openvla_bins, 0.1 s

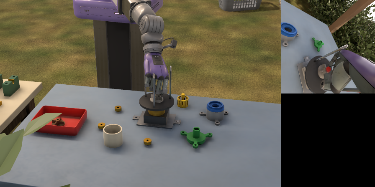R 50 5 1398, -18 90 40, 31 44 -84, 12, tips 17 27 104, 17 69 105, 6 39 89, -9 31 79, -18 32 70. Base. Camera 1561, -2 -88 -47

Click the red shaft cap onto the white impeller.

128 128 128 128 128 128 28 128 129 128 128 127 128 128 128 128 128 128 128 128 128 128 128 128 128
